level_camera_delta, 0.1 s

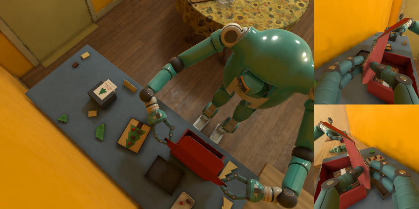R 74 919 214, 42 23 -88, -90 1 -43, 13, tips 0 -15 146, 12 15 147, -12 15 147. L 320 915 19, -94 24 22, 23 0 97, 12, tips 0 15 145, 12 -14 147, -12 -15 147. Base. Camera 1093, 3 92 39, 100 -3 0

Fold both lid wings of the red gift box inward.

R503501502501508500491t500505500i500495500m500495500 L502501503500492500491t500495500i500506499m500505500 B500500500
